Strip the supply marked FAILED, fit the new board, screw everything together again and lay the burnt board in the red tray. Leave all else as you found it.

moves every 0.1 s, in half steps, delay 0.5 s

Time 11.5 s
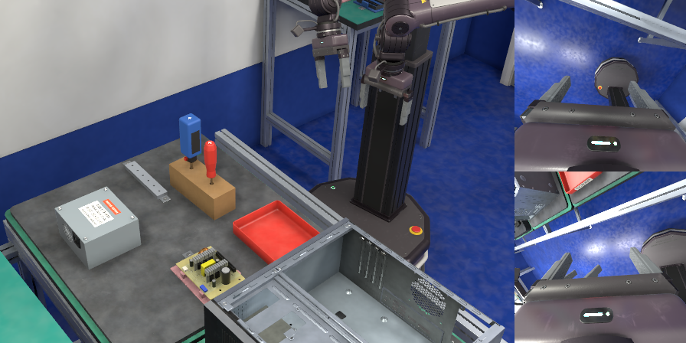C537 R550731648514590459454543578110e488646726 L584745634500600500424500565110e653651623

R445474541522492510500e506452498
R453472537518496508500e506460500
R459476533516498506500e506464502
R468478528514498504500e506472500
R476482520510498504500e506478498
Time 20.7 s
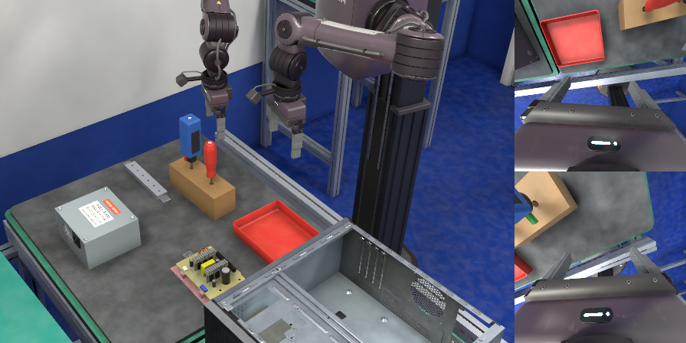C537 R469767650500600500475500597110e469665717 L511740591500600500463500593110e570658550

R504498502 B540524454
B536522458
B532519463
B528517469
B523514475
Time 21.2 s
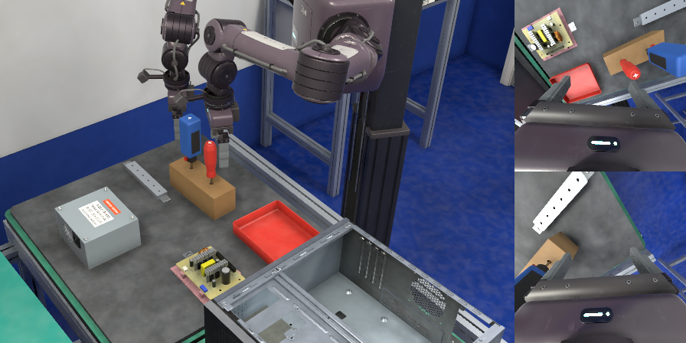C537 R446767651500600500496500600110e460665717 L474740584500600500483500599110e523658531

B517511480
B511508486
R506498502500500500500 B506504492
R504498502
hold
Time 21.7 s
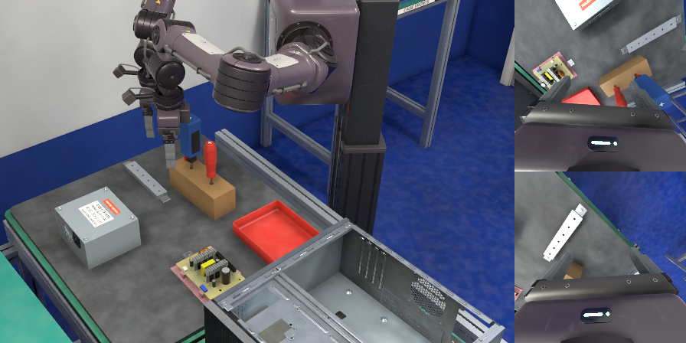C537 R431767654500600500509500600110e453665717 L450740584500600500496500600110e492658525

hold
hold
hold
L508486514500510500500e494482512
L517474534500524500500e494460522
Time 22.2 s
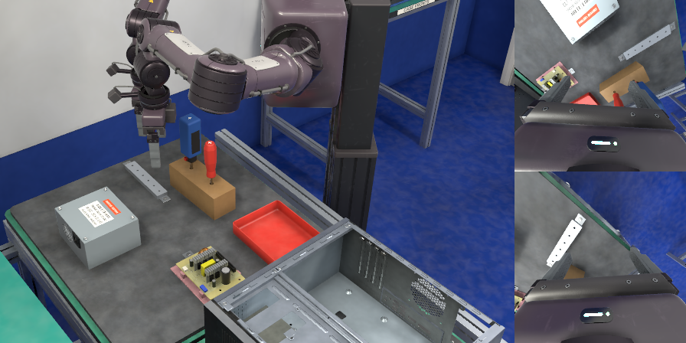C537 R428767655500600500512500599110e452665717 L446740584500600500499500600110e485658524

L529472558500540500500e487442540
L537476577500554500460e475446550
L543484589500562500460e465458557
L543492591500564500460e459468561
L539498585500560500500e459474563
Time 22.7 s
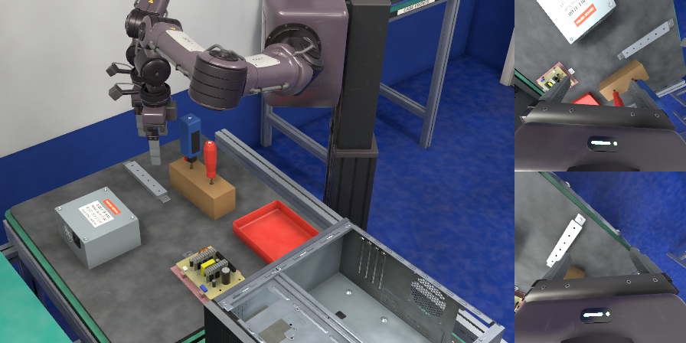C537 R428767654500600500512500599110e452665717 L447737587500600500508500600110e485654526

L537502575502554500464e463480559
L527504552502538500500e473490544
L518506530500522500500e484496528
L508504514502510500500
hold
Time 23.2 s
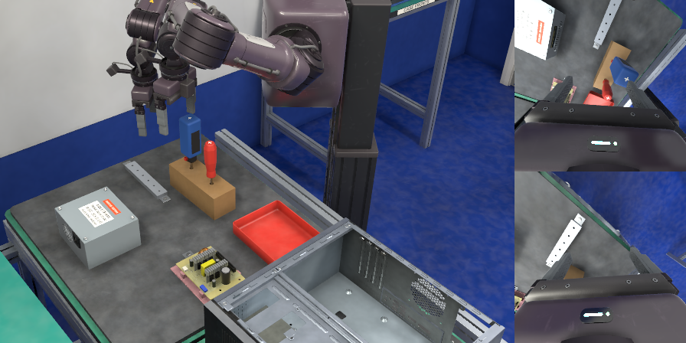C537 R428767655500600500512500599110e452665717 L456734610500600499560501580088e476642542

L502498498500500500500
hold
hold
hold
hold
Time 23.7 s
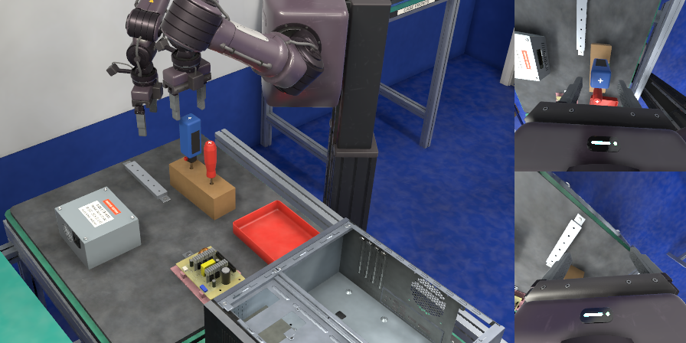C537 R428767655500600500512500599110e452665717 L460735618500600500575500566066e472640548

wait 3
L500500500
hold
L502498500
hold
L504502500
L504520500
L504538500502500502500
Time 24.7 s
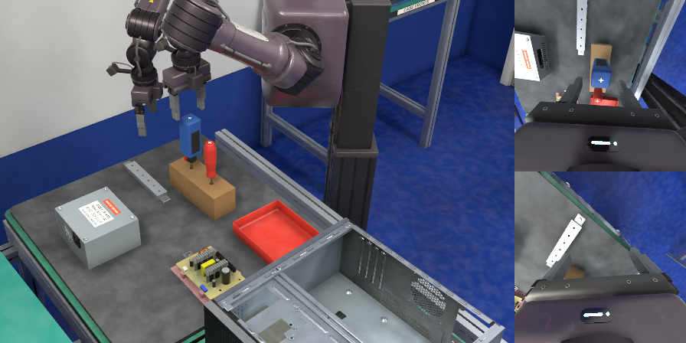C537 R428767655500600500512500599110e452665717 L460735618500600500575500566066e472640548

L502550500
L502556500
L504556500500500502500e474524516
L502550502e478520516
L502544502e480522514
L502536502
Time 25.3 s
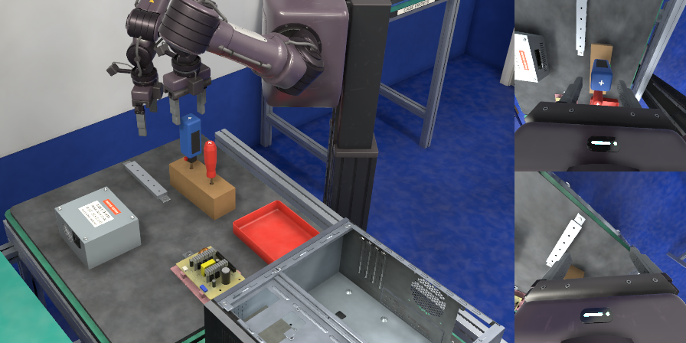C537 R428767655500600500512500599110e452665717 L460741617499600501575500566066e469644549

L502520500
hold
hold
L502498500500500500460
L502498502500500500460
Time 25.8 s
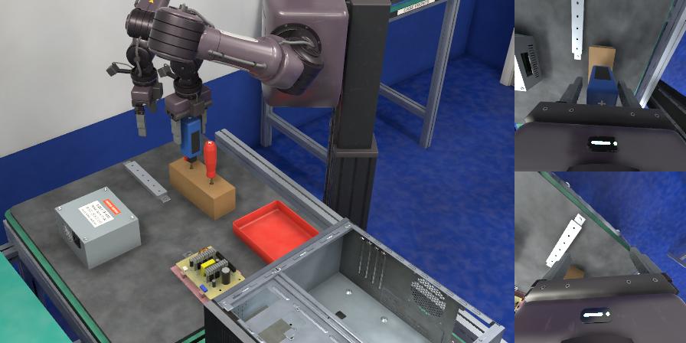C537 R428767655500600500512500599110e452665717 L460755618499600501575501566066e463650553

L502498502500500500460
hold
L502498500500500500460
L502498500500500500460
L502500500500500502490
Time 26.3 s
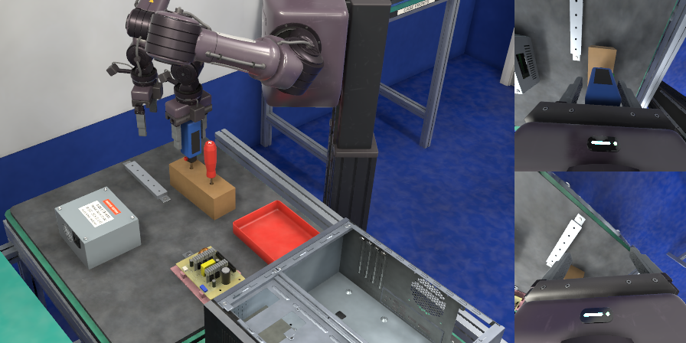C537 R428767655500600500512500599110e452665717 L460757618499600501575501566066e463651553

L502500500500500502490
L502496500500500500490
L502476500
L502452500
L504434500
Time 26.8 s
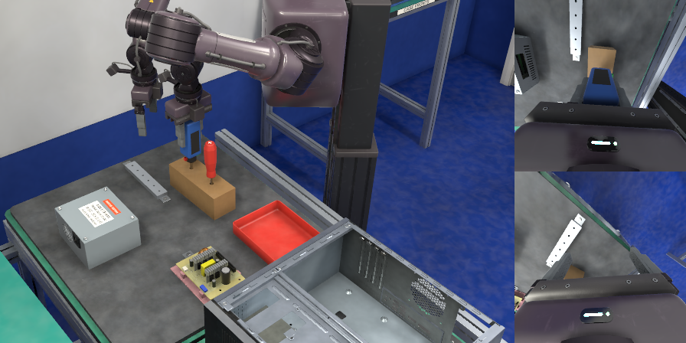C537 R428767655500600500512500599110e452665717 L460757618499600501575500566042e463651553

L504428498e532462486
L500436496
L490452494500498500500
L464468481500490500500
L442478469500484500500
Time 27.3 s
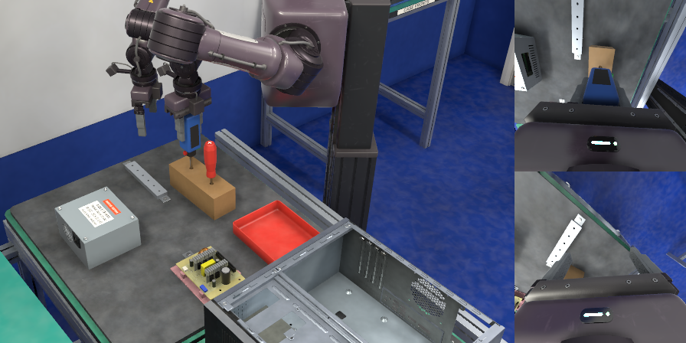C537 R428767655500600500512500599110e452665717 L460748618499600501575500566042e466647550

L423480459500480500500
L415480453498478500500e508502488
L411482451498476500500e504500496
L409482453500476500500e498502502
L409482451500476500500e492502508
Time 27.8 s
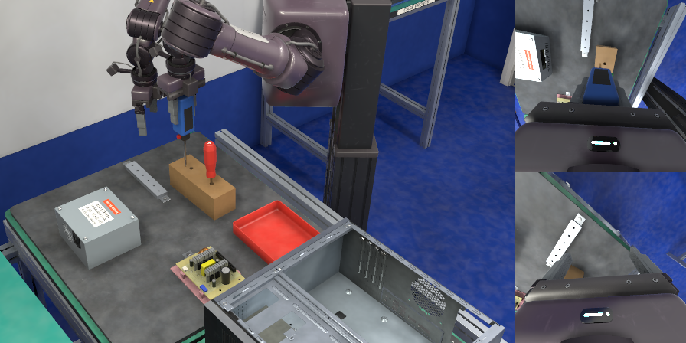C537 R428767655500600500512500599110e452665717 L453737613499600501570500571042e473643544

L411484451498476502500e486502516
L417488455498476500500e480502522
L425490461498480500500e478504526
L444494471500486502500e482506522
L466498483500490502500e486506516
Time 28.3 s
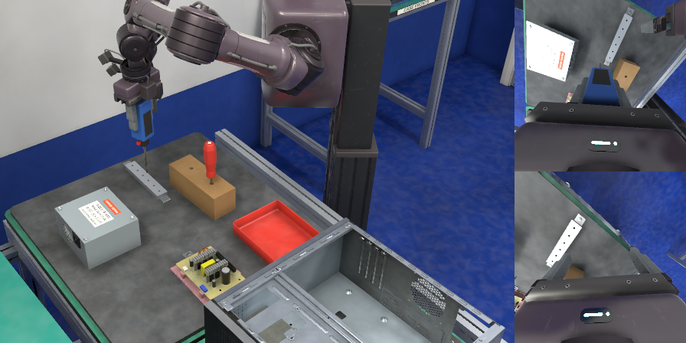C537 R428767655500600500512500599110e452665717 L428732599500600501553499585042e474644543

L486498492
hold
hold
hold
hold
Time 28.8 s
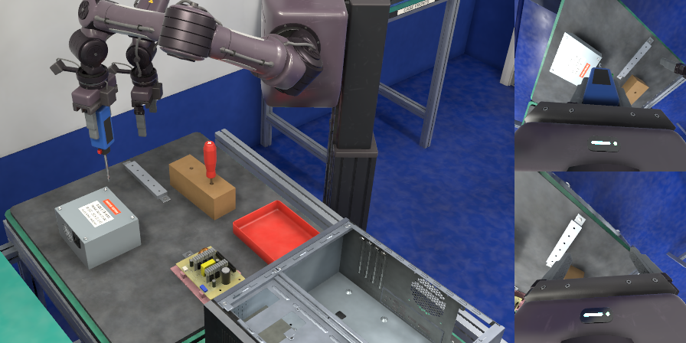C537 R428767655500600500512500599110e452665717 L410731589500600500538499593042e470645547

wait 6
L504496504
hold
hold
hold
hold
hold
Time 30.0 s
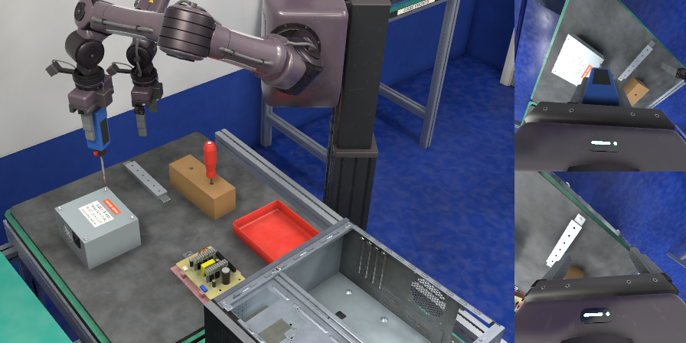C537 R428767655500600500512500599110e452665717 L409731589500600500537500593042e470645547

hold
L502508504
L502520504500498502500
L502524504
L502520502
L502516500
L504518500
L504520500
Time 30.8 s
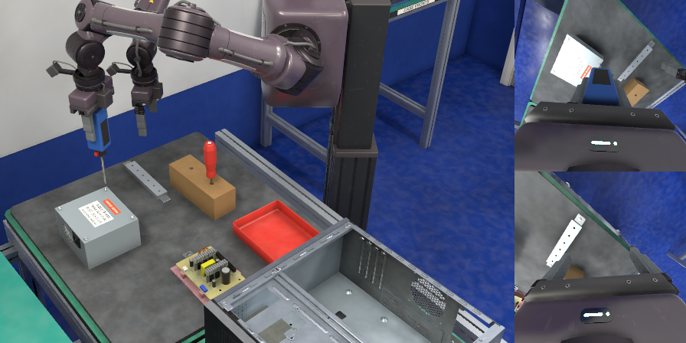C537 R428767655500600500512500599110e452665717 L409734589499600500537500593042e469646547

hold
hold
hold
hold
L500518502
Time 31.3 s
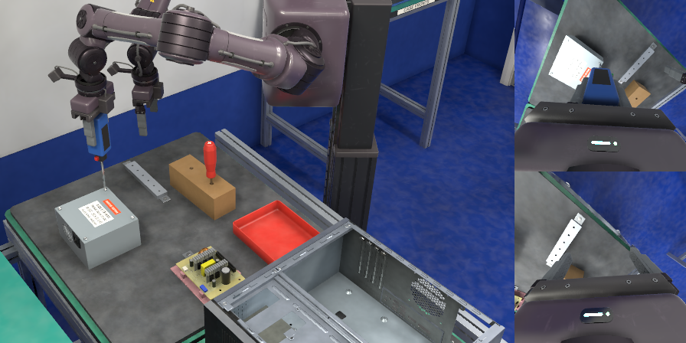C537 R429767655500600500512500599110e452665717 L409736590498600499537501593042e468647546

hold
hold
hold
hold
L502518500
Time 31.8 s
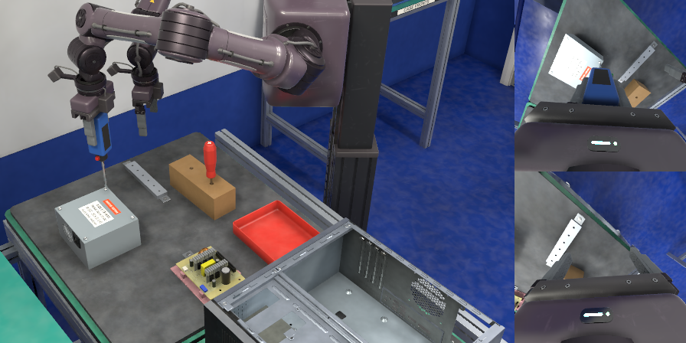C537 R429767655500600500512500599110e452665717 L409736590499600500537501593042e468647547

hold
hold
L502518502
hold
hold
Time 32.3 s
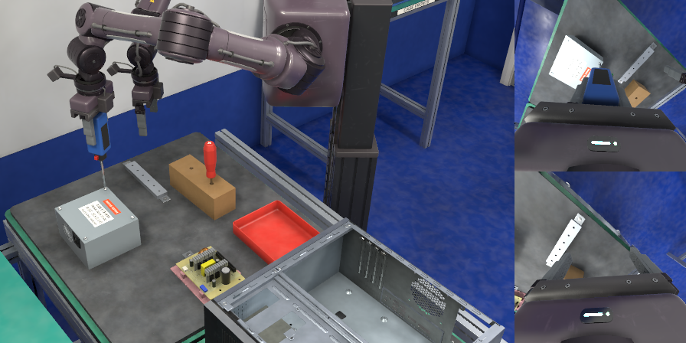C537 R428767655500600500512500599110e452665717 L409735589498600499537502593042e468647547

hold
hold
L500518500502500502500
hold
hold
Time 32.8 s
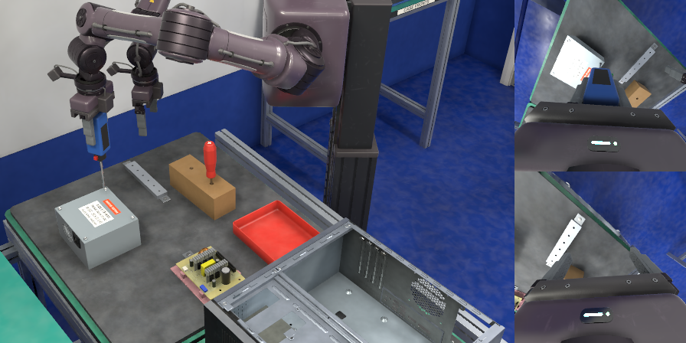C537 R428767655500600500512500599110e452665717 L409735589499600498537502593042e468647548

hold
hold
hold
hold
hold
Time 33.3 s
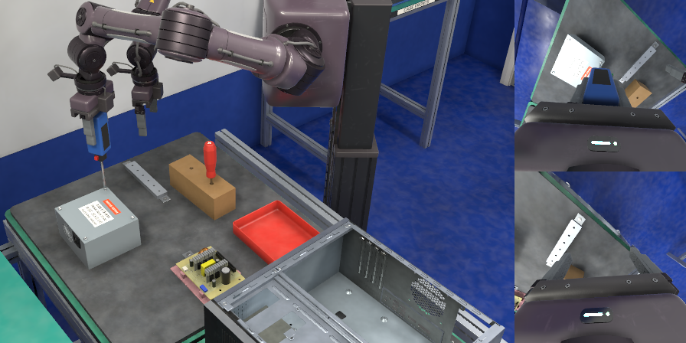C537 R428767655500600500512500599110e452665717 L409735590500600499537501593042e468647548

hold
hold
hold
hold
hold
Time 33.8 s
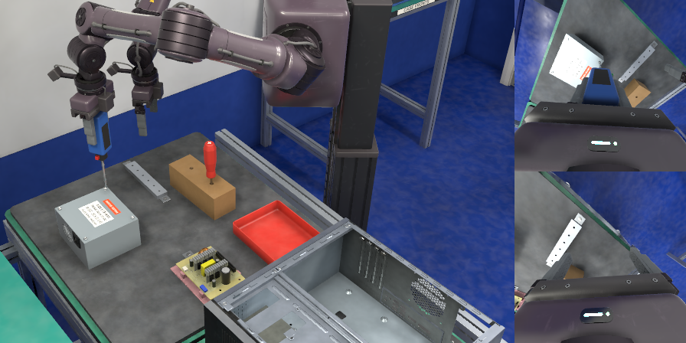C537 R429767655500600500512500599110e452665717 L409735590499600500537501593042e468647547

hold
hold
hold
hold
hold
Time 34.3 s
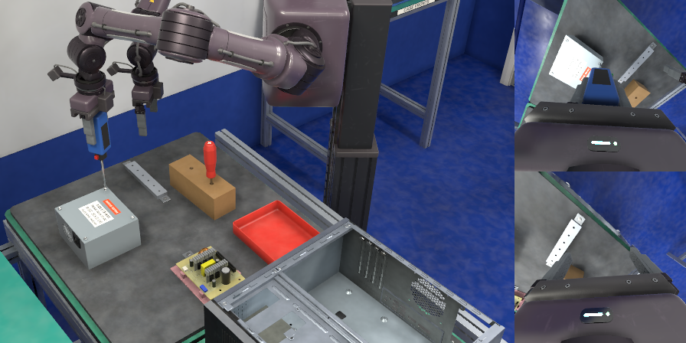C537 R428767655500600500512500599110e452665717 L409735590498600499537502593042e468647547

hold
hold
hold
hold
hold
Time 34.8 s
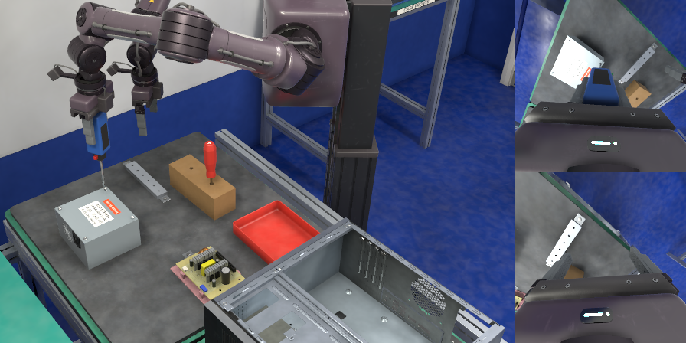C537 R428767655500600500512500599110e452665717 L409735589499600498537502593042e468647548

hold
L500508500
L504500498500502500500
L506496500502510498500
L506494502502516500500
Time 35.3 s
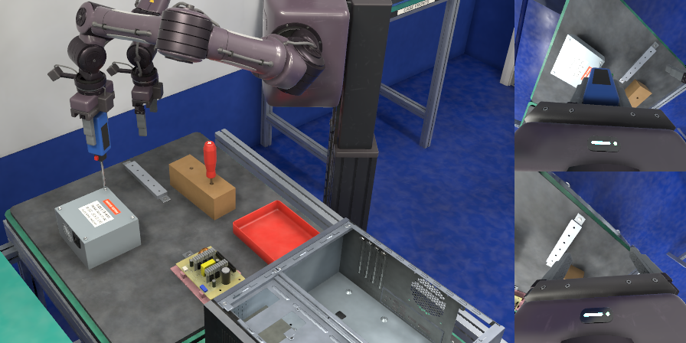C537 R429767655500600500512500599110e452665717 L409735590500600499537501593042e468647548

L506482500502512500500
L502472498500504500500e502486510
L484476486500492500500e496488516
L464484473500484500500
L441488455500476500500
